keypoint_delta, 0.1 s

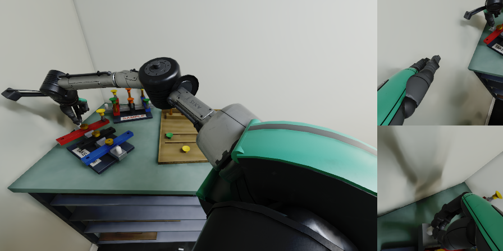R -443 349 448, -2 100 1, -54 -2 84, 0, tips 15 41 124, 24 54 125, 6 58 126, -10 40 63, -21 40 57. L -345 113 0, -1 100 0, 82 1 -57, 29, tips 55 -104 74, 27 -143 97, 4 -154 102, -18 -145 97, -39 -121 88. Base. Head -55 31. Camera 1304, 6 58 81, 99 -11 0

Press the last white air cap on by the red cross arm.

R501492505508499493503500501t500499500i500501500m500501500r500500500l501500501 L496501505505500496497500501t500500500i500501501m500501501r500500500l500498497 B500500500
